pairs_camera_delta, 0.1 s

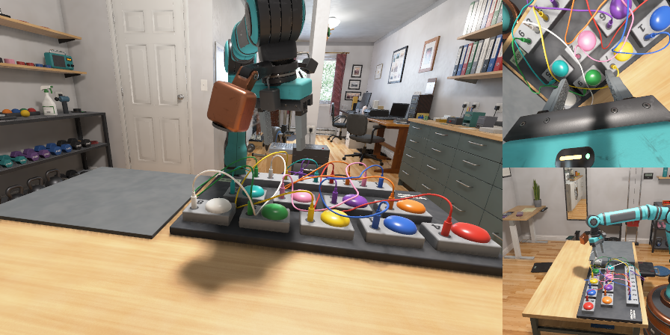R 68 -55 504, 13 87 48, 77 21 -60, 68. Base. Camera 289, 3 -96 -29

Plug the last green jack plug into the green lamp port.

done
